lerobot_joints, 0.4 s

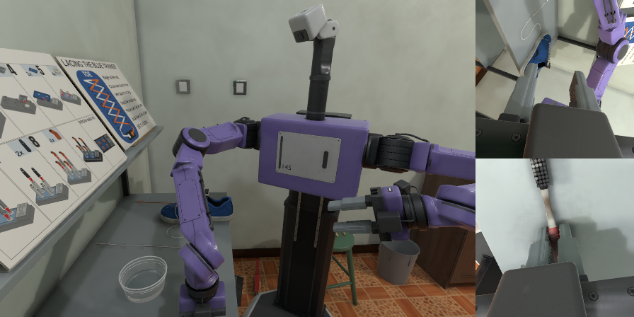R joints 96 12 55 65 -49 -73 31, 590 -87 14, 1 0 -100, 58 -81 0, 13. L joints 108 84 71 126 -9 -57 32, 403 137 284, 3 -94 -34, 1 -34 94, 40. Torso joints 739. Base. Camera 927 166 567, -84 -44 -31, -47 88 2
{"right_j1.pos": 95.8, "right_j2.pos": 12.4, "right_j3.pos": 55.1, "right_j4.pos": 65.2, "right_j5.pos": -48.6, "right_j6.pos": -73.3, "right_j7.pos": 30.9, "right_grip.pos": 14, "left_j1.pos": 108.2, "left_j2.pos": 84.4, "left_j3.pos": 71.4, "left_j4.pos": 126.3, "left_j5.pos": -9.5, "left_j6.pos": -57.2, "left_j7.pos": 31.8, "left_grip.pos": 42, "t1.pos": 739.2, "forward.pos": 0.0, "left.pos": 0.0, "turn_left.pos": 0.0}

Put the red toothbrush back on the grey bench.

{"right_j1.pos": 95.8, "right_j2.pos": 12.0, "right_j3.pos": 54.9, "right_j4.pos": 64.9, "right_j5.pos": -48.6, "right_j6.pos": -73.6, "right_j7.pos": 31.2, "right_grip.pos": 27, "left_j1.pos": 108.3, "left_j2.pos": 84.4, "left_j3.pos": 71.4, "left_j4.pos": 126.3, "left_j5.pos": -9.5, "left_j6.pos": -57.2, "left_j7.pos": 31.8, "left_grip.pos": 42, "t1.pos": 739.1, "forward.pos": 0.0, "left.pos": 0.0, "turn_left.pos": 0.0}
